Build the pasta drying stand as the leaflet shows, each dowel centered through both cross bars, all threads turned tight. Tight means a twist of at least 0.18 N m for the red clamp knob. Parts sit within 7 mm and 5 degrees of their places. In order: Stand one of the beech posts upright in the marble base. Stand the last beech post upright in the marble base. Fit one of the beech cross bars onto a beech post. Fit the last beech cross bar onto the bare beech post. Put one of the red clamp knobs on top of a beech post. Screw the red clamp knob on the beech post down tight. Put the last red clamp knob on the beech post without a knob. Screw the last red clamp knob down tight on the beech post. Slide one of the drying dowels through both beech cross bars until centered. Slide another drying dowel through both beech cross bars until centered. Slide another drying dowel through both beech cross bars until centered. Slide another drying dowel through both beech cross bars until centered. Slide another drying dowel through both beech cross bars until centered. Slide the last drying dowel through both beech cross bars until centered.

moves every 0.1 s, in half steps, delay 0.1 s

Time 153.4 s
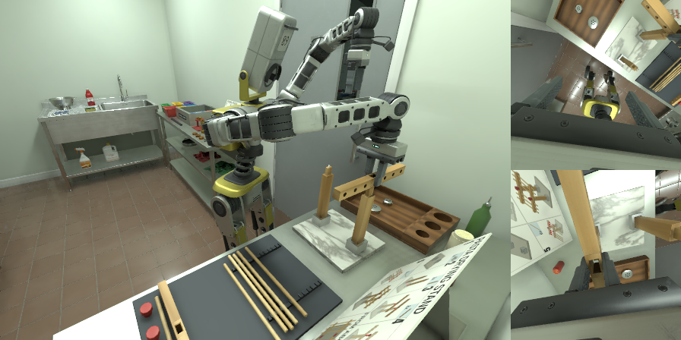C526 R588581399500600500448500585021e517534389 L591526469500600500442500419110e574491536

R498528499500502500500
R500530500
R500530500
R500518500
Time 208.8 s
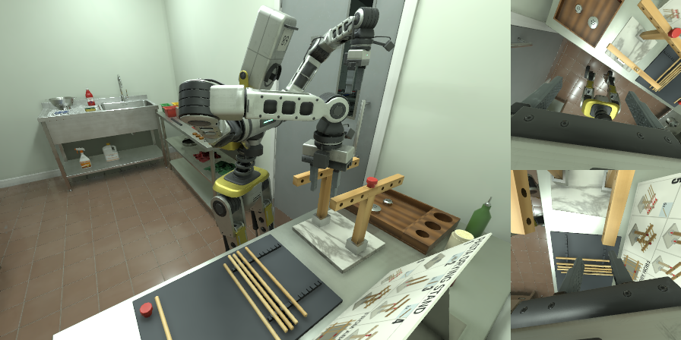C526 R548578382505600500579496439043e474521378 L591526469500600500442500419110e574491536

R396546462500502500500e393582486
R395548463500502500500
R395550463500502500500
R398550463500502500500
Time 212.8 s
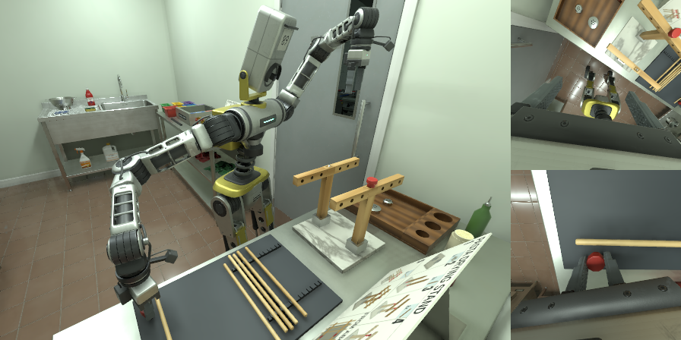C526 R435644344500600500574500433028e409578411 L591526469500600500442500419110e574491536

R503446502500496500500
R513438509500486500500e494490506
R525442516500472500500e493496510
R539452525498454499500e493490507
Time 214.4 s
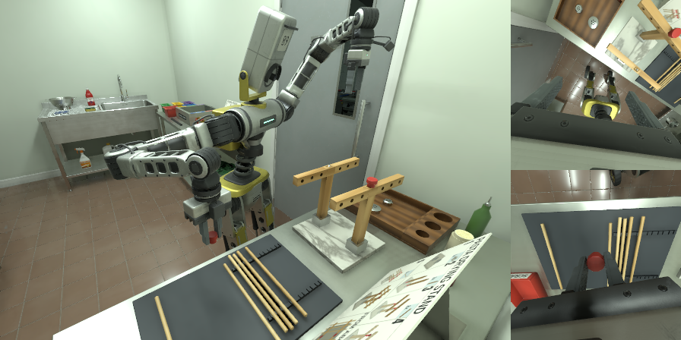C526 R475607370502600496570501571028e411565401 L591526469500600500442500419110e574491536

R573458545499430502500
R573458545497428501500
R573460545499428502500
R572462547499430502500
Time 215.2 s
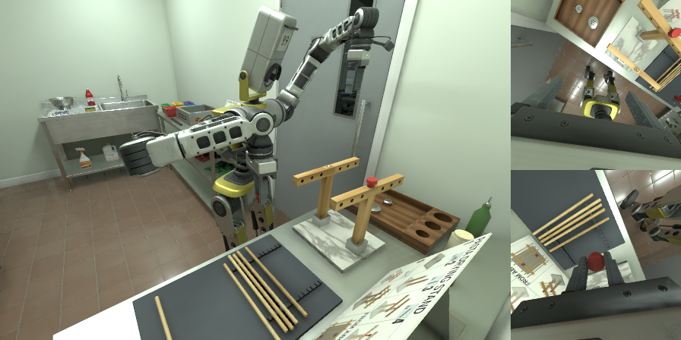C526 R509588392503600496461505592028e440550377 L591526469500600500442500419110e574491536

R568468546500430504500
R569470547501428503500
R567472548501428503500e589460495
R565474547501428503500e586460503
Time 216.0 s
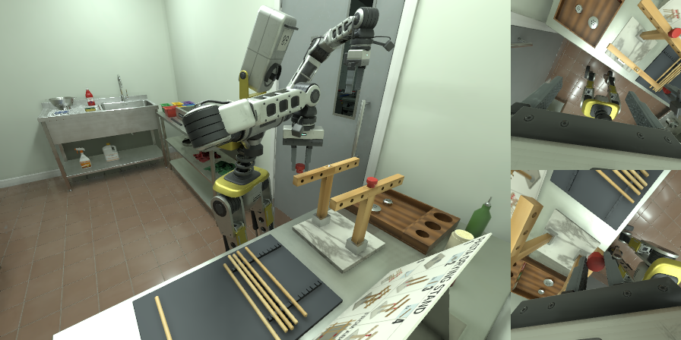C526 R537576411501600498401501513028e480532374 L591526469500600500442500419110e574491536

R563486546502428501500
R562488545500428500500e574490529
R559492545500430500500e570492531
R557494544502432501500e567496533
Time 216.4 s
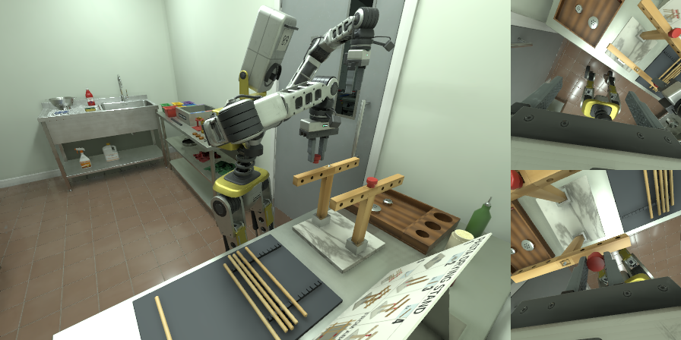C526 R553572423501600499412500453028e497530379 L591526469500600500442500419110e574491536

R553496539502438501500e562504533
R543504530502450501500e548508526
R531512522500464500500
R517524514500478500500
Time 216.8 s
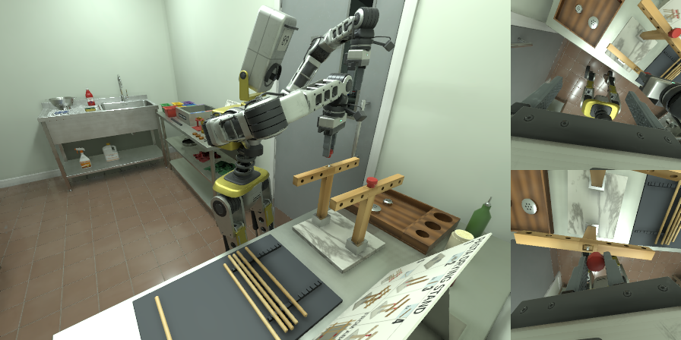C526 R565572431500600500442500418028e511530386 L591526469500600500442500419110e574491536

R507532507500490500500
R502522501
R500508500
hold
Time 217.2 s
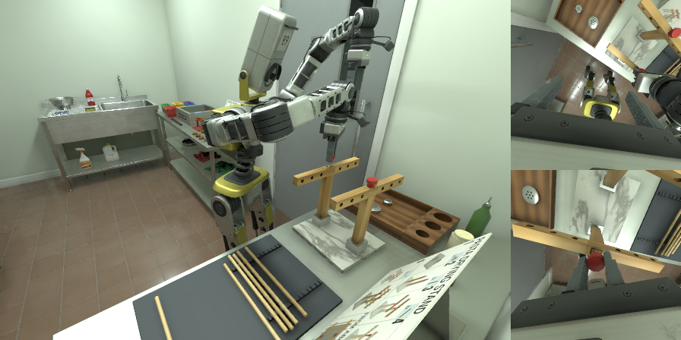C526 R567577433499600500451500413028e514533387 L591526469500600500442500419110e574491536

hold
R500506500
R501514498
R501514498
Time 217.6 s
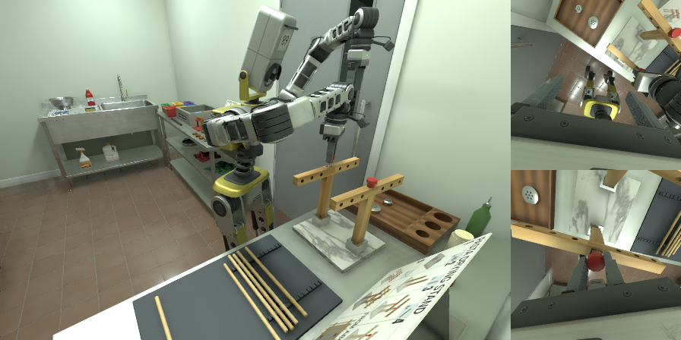C526 R567578433500600500451500413028e514533386 L591526469500600500442500419110e574491536

R500512500
R500510500
R500510500
hold
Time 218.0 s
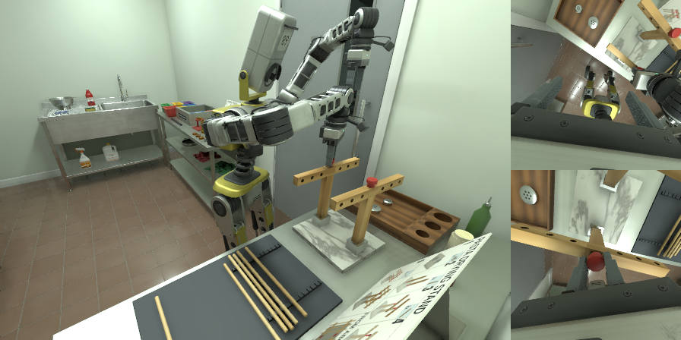C526 R567581433500600500451500413028e514535386 L591526469500600500442500419110e574491536

hold
hold
R500504500500544500500
R500504500500588500500
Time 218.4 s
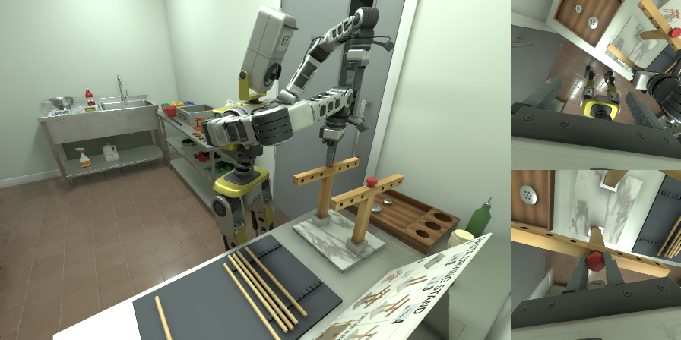C526 R567581433500600500447500415028e514535386 L591526469500600500442500419110e574491536

R500504500500604500500
R500504500500604500500e493480503
R500504500500606500500
R500504500500606500500
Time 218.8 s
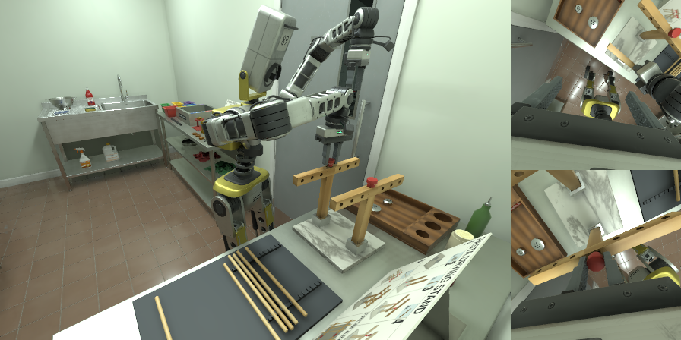C526 R567581433500600500403500476028e513532386 L591526469500600500442500419110e574491536

R500504500500606500500
R500504500500606500500e494478506
R500504500500606500500
R500504500500606500500
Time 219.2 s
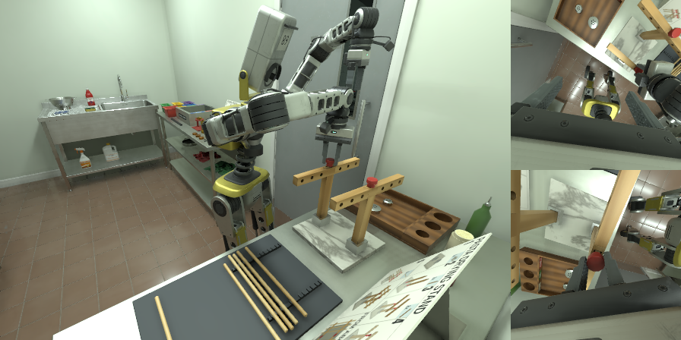C526 R567581433500600500415500552028e511528387 L591526469500600500442500419110e574491536

R500504500500606500500
R500504500500606500500e493474510
R500504500500606500500
R499504502500606500500
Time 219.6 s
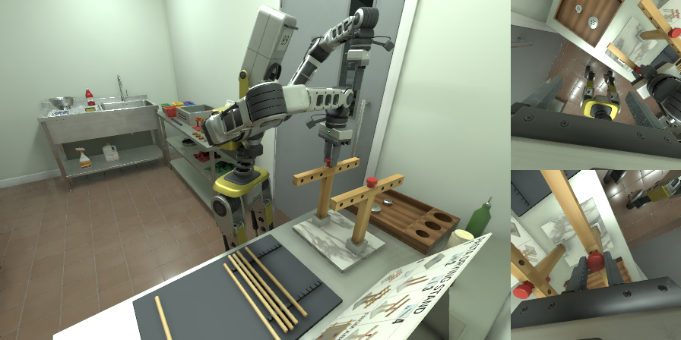C526 R567581433500600500478500598028e510523389 L591526469500600500442500419110e574491536

R500504500500606500500
R500504500500606500500e495474516
R500504500500606500500
R500504500500606500500
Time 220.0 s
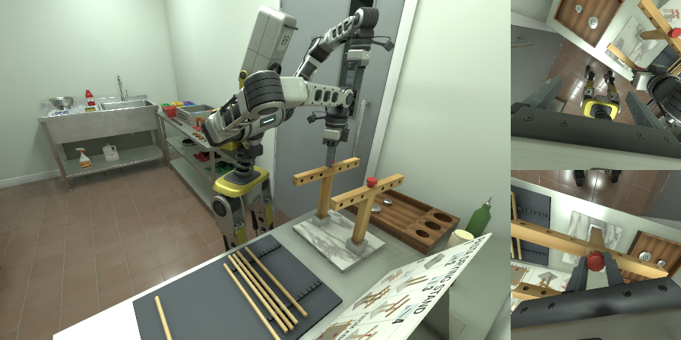C526 R567581433501600500554500584028e509517391 L591526469500600500442500419110e574491536

R500504500500606500500
R500504500500606500500e495470523
R500504500500606500500
R500504500500606500500
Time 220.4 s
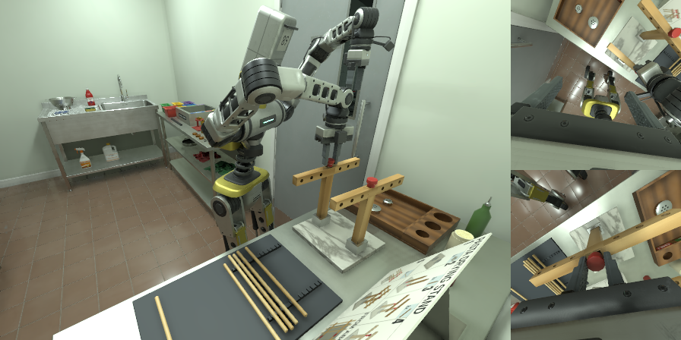C526 R567581433501600500595500530028e507512395 L591526469500600500442500419110e574491536

R500504500500606500500
R500504500500598500500
R502504501500562500500
hold
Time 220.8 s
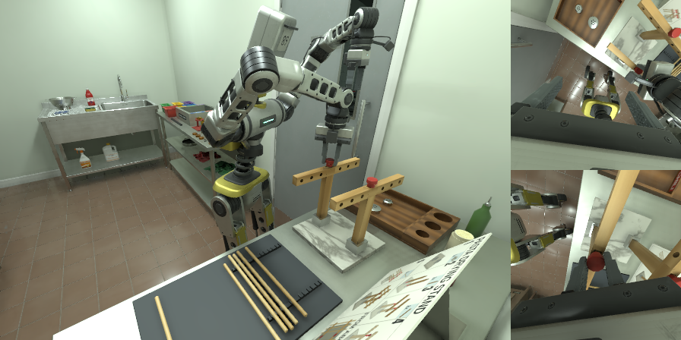C526 R567581433500600500587500450028e506506400 L591526469500600500442500419110e574491536

hold
R500504500500502500500
hold
hold
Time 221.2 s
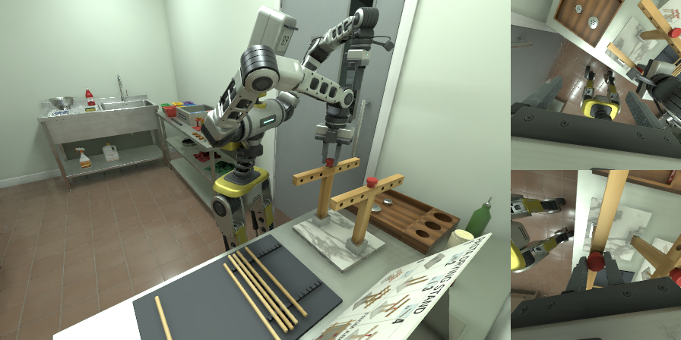C526 R567581433500600500584500446028e506505401 L591526469500600500442500419110e574491536

R500504500500500500510
R500504500500500500509
hold
hold
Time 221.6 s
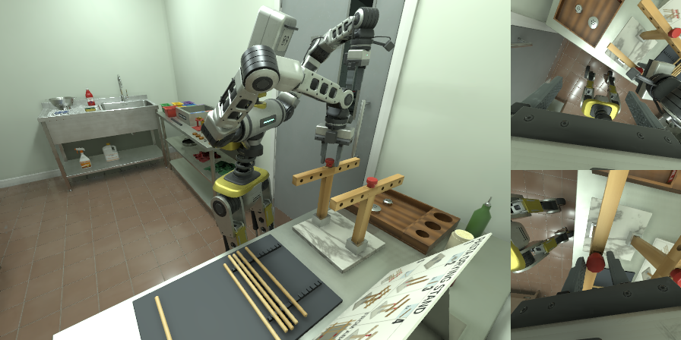C526 R567581433500600500584500446037e506505401 L591526469500600500442500419110e574491536

R500498500500492500500
R500500500500454500500
R500500500500412500500
R500500500502394501500
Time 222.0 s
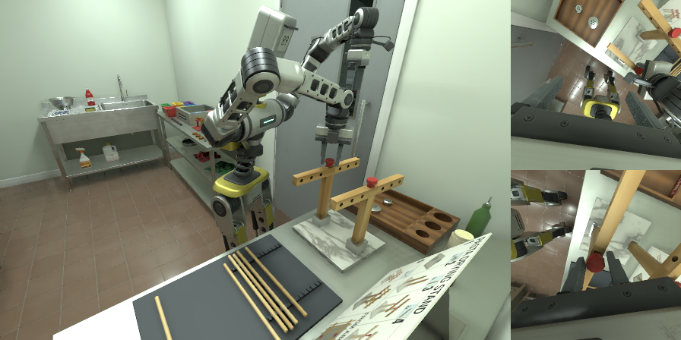C526 R567581433500600500591500459037e506506400 L591526469500600500442500419110e574491536

R500500500502390501500e507526478
R500500500500390500500
R500500500500390500500
R500500500500390500500
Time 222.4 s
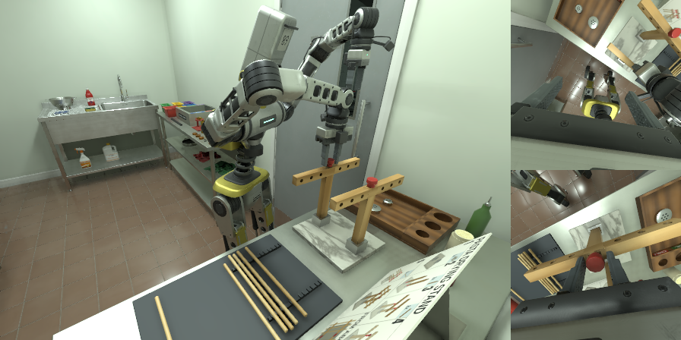C526 R567581433500600500592500539037e508512395 L591526469500600500442500419110e574491536

R501500498501390498500
R500500500500390500500
R500500500500390500500e507522490
R500500500502392501500
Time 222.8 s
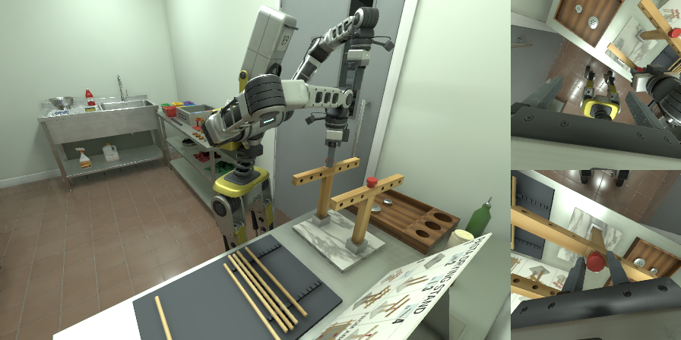C526 R567581433500600500522500598037e509519391 L591526469500600500442500419110e574491536

R500500500502392501500
R500500500500390500500
R500500500500390500500
R500502500500390500500e504518493
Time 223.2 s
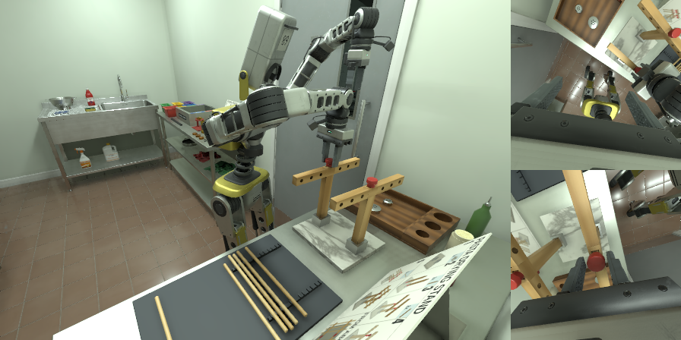C526 R567581433500600500443500582037e511525388 L591526469500600500442500419110e574491536

R500502500500390500500
R500500500502390501500
R500500500502390501500
R500500500500390500500
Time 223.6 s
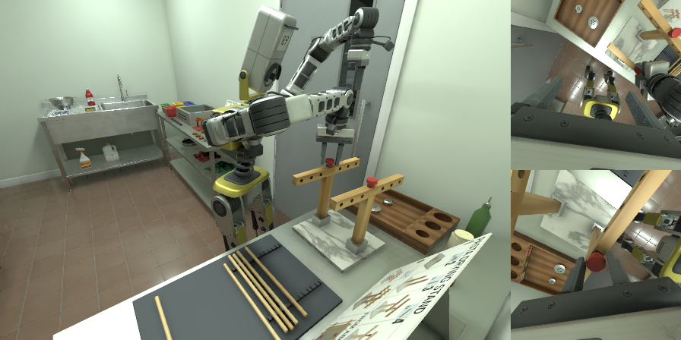C526 R567581433500600500401500512037e512529387 L591526469500600500442500419110e574491536

R499500502500390500500e504514498
R500500500500390500500
R502500501500390500500
R500500500502390501500
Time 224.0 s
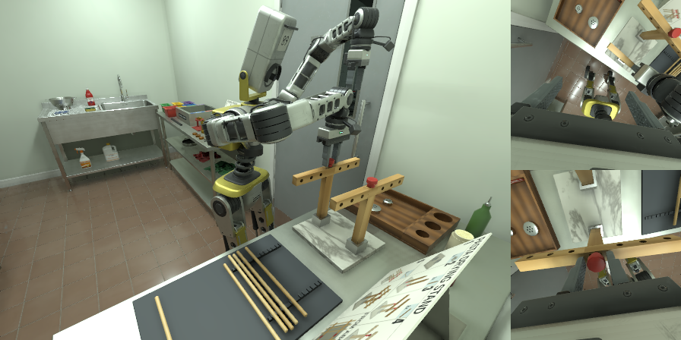C526 R567581433500600500425500434037e513534386 L591526469500600500442500419110e574491536

R500500500502398501500e504512498
R500500500500436500500
hold
hold
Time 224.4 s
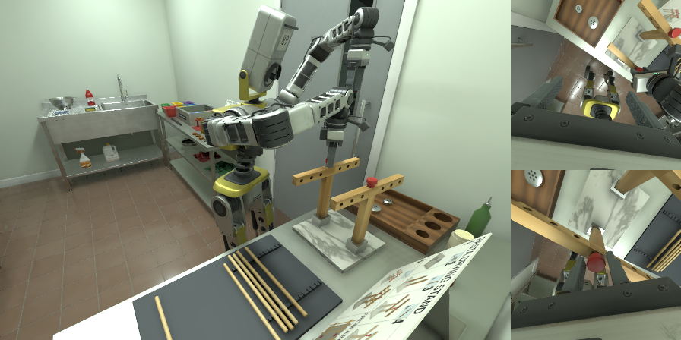C526 R567581433500600500475500403037e514536386 L591526469500600500442500419110e574491536

R500502500500500500463
hold
hold
R500500500
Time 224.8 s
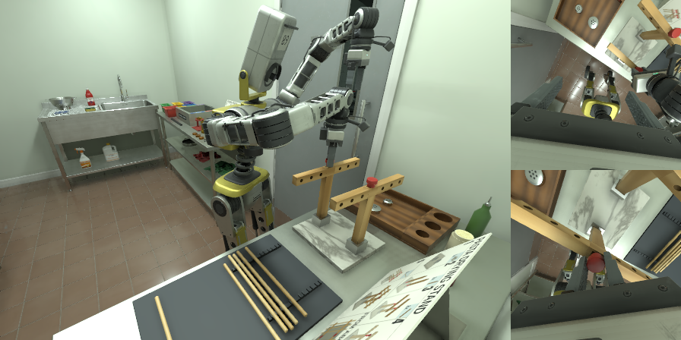C526 R567581433500600500475500403028e514537386 L591526469500600500442500419110e574491536

R500500500500508500500
R500500500500546500500
R500500500500588500500
R500500500500608500500
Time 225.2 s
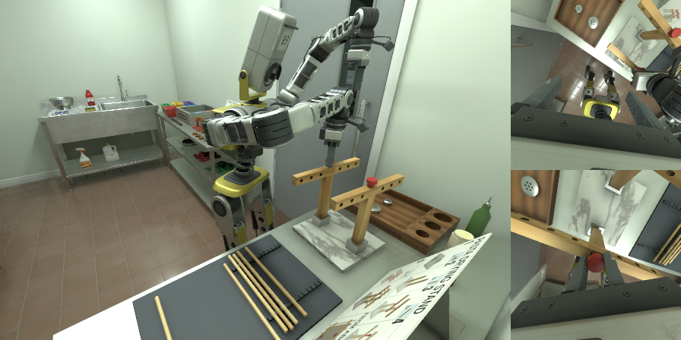C526 R567581433500600500452500412028e514536386 L591526469500600500442500419110e574491536

R500500500500610500500e492480502
R500500500500610500500
R500500500500610500500
R500500500500610500500
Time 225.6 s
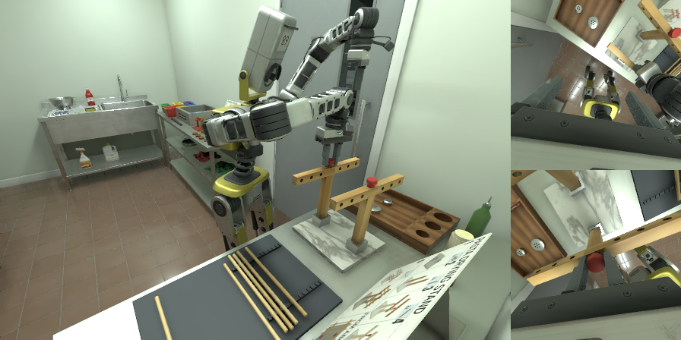C526 R567581433500600500403500477028e513532386 L591526469500600500442500419110e574491536

R500500500500610500500e494476506
R500500500500610500500
R500500500500610500500
R500500500500610500500
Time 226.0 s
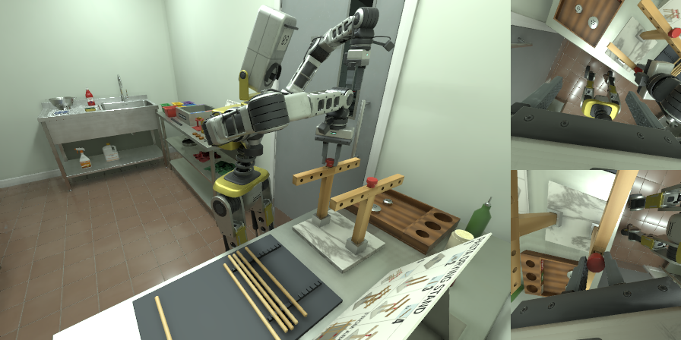C526 R567581433500600500417500556028e511528387 L591526469500600500442500419110e574491536

R500500500500610500500e493474510
R500500500500610500500
R500500500500610500500
R500500500500610500500
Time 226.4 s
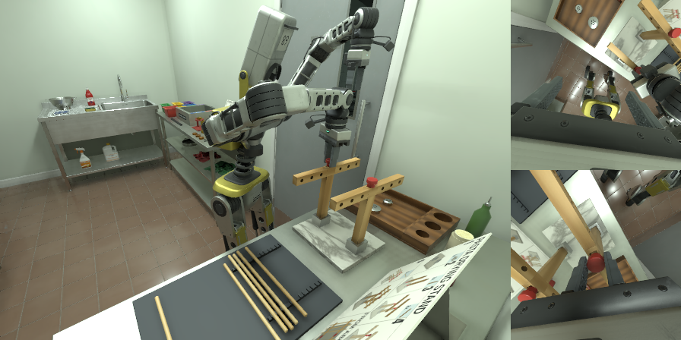C526 R567581433501600500487500599028e510523389 L591526469500600500442500419110e574491536

R500500500500610500500e495470516
R502500501500610500500
R500500500500610500500
R500500500500610500500
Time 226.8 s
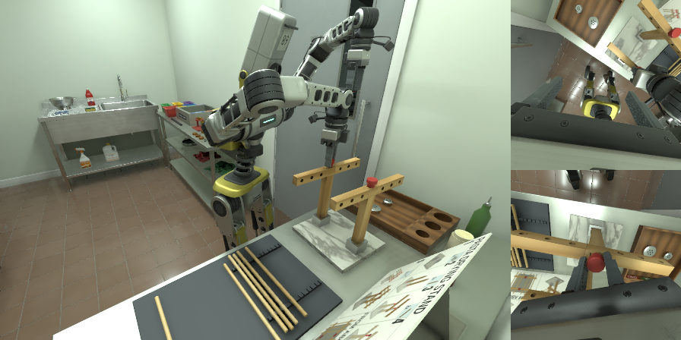C526 R567581433501600500556500583028e509517392 L591526469500600500442500419110e574491536

R500500500500610500500
R500500500500610500500e494468525
R500500500500610500500
R500498500499610502500
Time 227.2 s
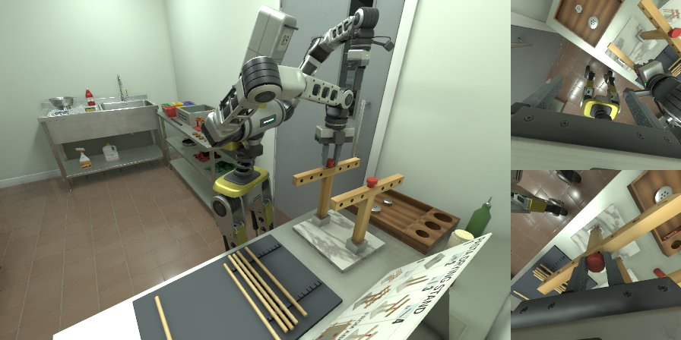C526 R567581433500600500600500503028e507511396 L591526469500600500442500419110e574491536

R500498500499602502500
R500498500500564500500
R500498500500522500500
hold
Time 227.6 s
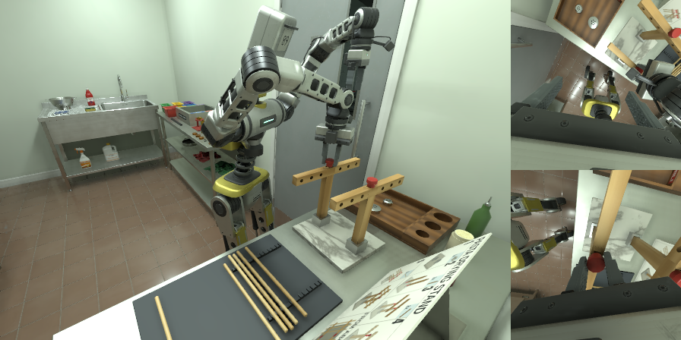C526 R567581433500600500584500446028e506506401 L591526469500600500442500419110e574491536

hold
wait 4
R499498502
hold
hold
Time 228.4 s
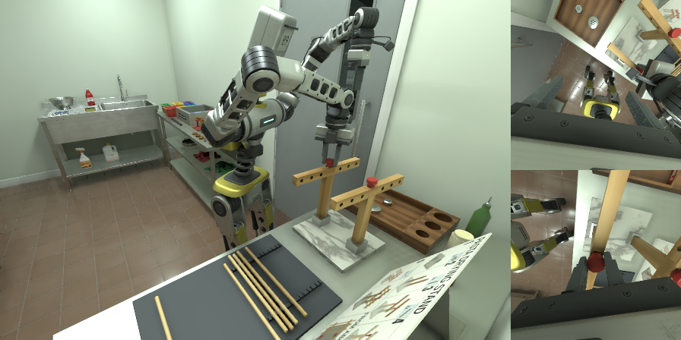C526 R567581433500600500584500446028e506506401 L591526469500600500442500419110e574491536

R500498500
R500498500500500500510
R500498500500500500509
hold
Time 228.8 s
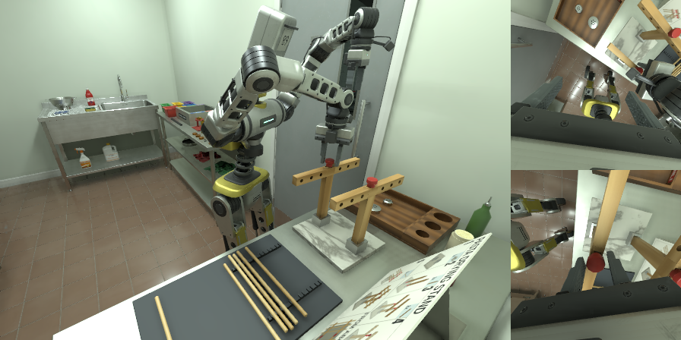C526 R567581433500600500584500446038e506505401 L591526469500600500442500419110e574491536

hold
R498500499500476500500
R498500499500432500500
R500500500500400500500
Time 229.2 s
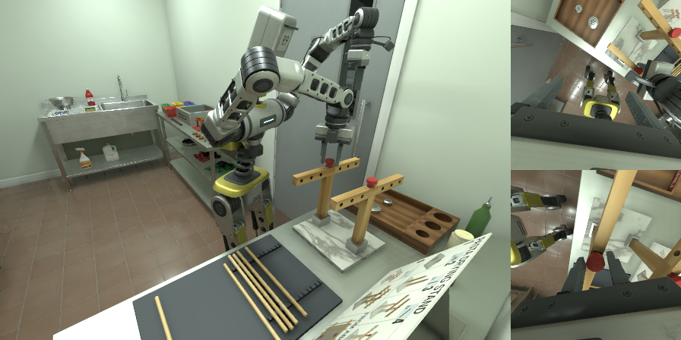C526 R567581433500600500591500459037e506506400 L591526469500600500442500419110e574491536

R500502500500390500500
R500502500502390501500
R500500500502390501500
R500500500500390500500e505522484
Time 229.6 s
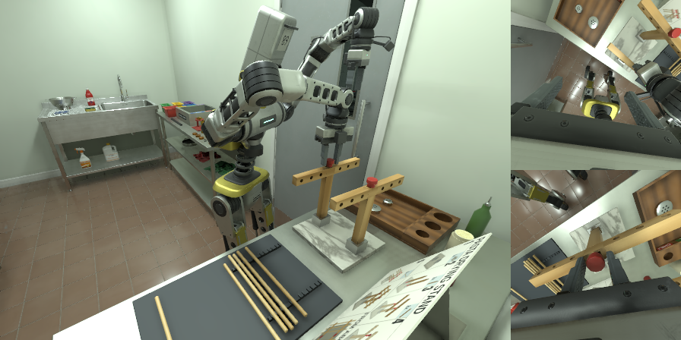C526 R567581433500600500592500539037e508513394 L591526469500600500442500419110e574491536

R500500500500392500500
R502500501500392500500
R500500500500390500500
R500500500500390500500
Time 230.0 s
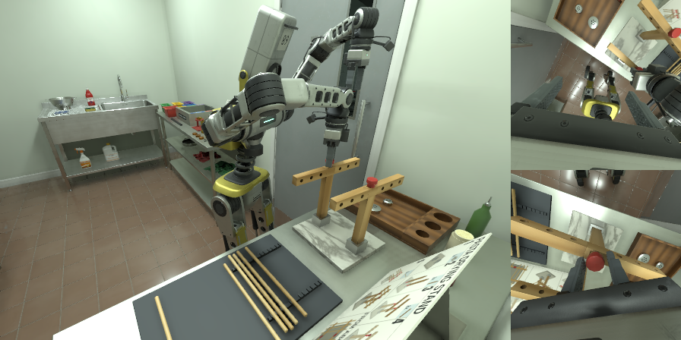C526 R567581433500600500533500594037e509518391 L591526469500600500442500419110e574491536

R500500500500390500500e504522491
R500500500502390501500
R500500500502390501500
R500500500500390500500
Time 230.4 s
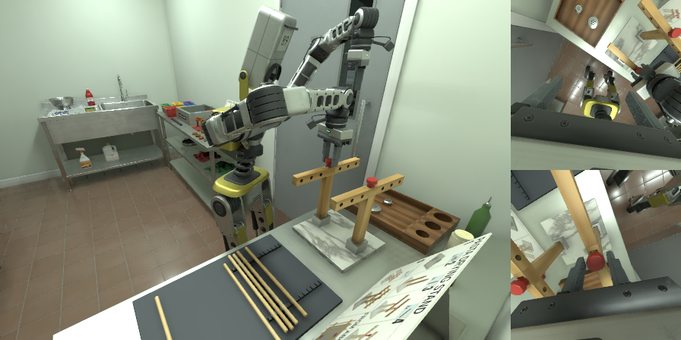C526 R567581433500600500451500587037e510524389 L591526469500600500442500419110e574491536

R500500500500390500500e504518493
R500500500500390500500
R500500500502390501500
R500502500502390501500
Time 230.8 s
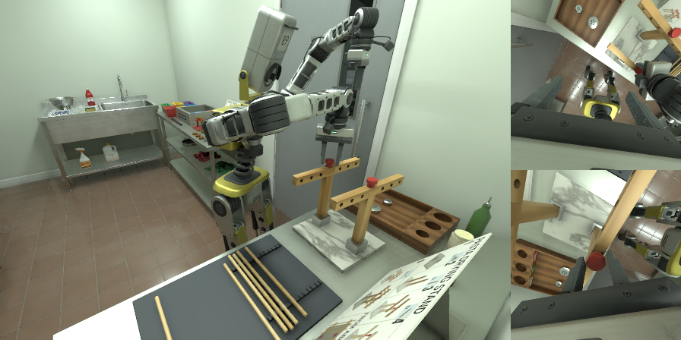C526 R567581433500600500403500522037e512529387 L591526469500600500442500419110e574491536

R500500500500390500500e505518496
R500500500500390500500
R500500500500390500500
R500502500500390500500e504514498
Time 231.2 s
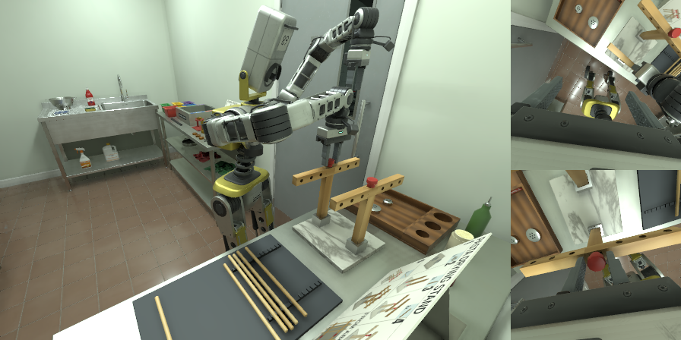C526 R567581433500600500418500443037e513534386 L591526469500600500442500419110e574491536

R500500500500390500500
R499500502502416501500
R499500502502460501500
R500500500500490500500
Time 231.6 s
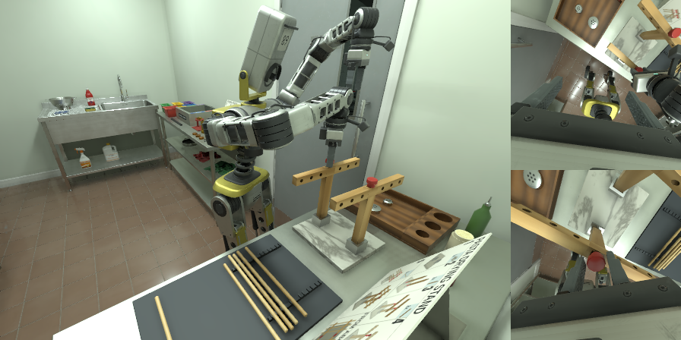C526 R567581433500600500473500404037e514537385 L591526469500600500442500419110e574491536

hold
R500500500500500500463
hold
hold
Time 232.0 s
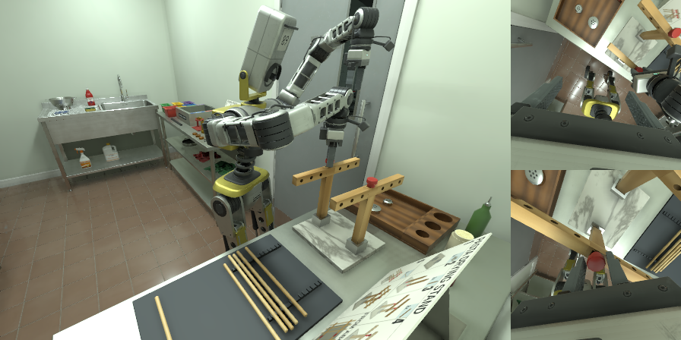C526 R567581433500600500475500403028e514537385 L591526469500600500442500419110e574491536

hold
R500500500500526500500
R500500500500570500500
R500500500498600499500e495480504
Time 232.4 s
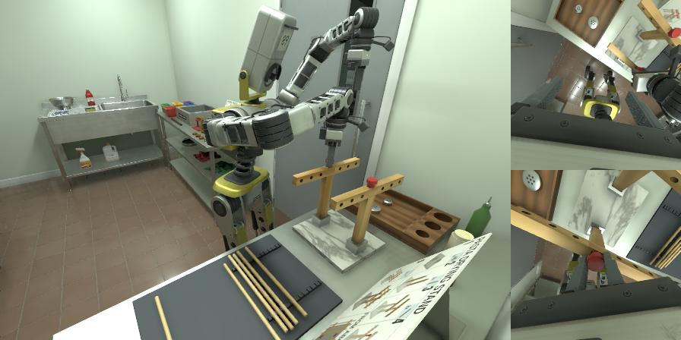C526 R567581433500600500461500408028e514537385 L591526469500600500442500419110e574491536

R500500500498608499500
R500500500500610500500
R501500498500610500500
R500500500500610500500e494476506
